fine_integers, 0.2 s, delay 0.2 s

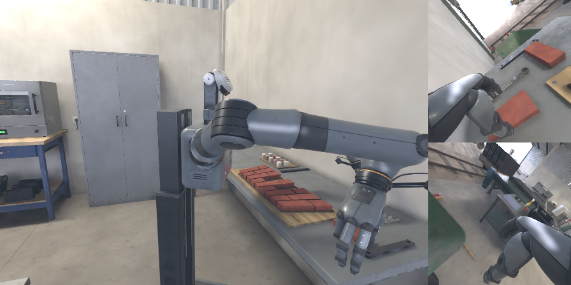R 479 -449 212, -2 -1 -100, -64 -77 2, 83, tips 17 -3 124, 28 96 125, 6 97 125, -13 40 67. L 737 155 71, 0 -1 -100, -53 85 -1, 69, tips 17 -4 124, 27 -89 125, 6 -90 125, -13 -40 67. Base. Camera 273 -901 530, -22 95 -22, 97 23 1
47900,-44872,21203,29401,-10568,-210,8320,1706,-317,12394,2809,9624,12503,560,9683,12484,-1308,4002,6674,73682,15471,7054,8594,-30188,117,6930,1679,-382,12380,2745,-8937,12461,560,-8987,12492,-1312,-4043,6660,0,0,0

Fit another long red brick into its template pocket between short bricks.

47889,-44868,21203,29401,-10571,-216,8327,1729,-268,12361,2790,9621,12505,560,9701,12484,-1336,4078,6644,73725,15943,4797,8863,-30120,116,6390,1680,-944,12380,2744,-8577,12461,560,-8674,12442,-1313,-4042,6565,1,0,2
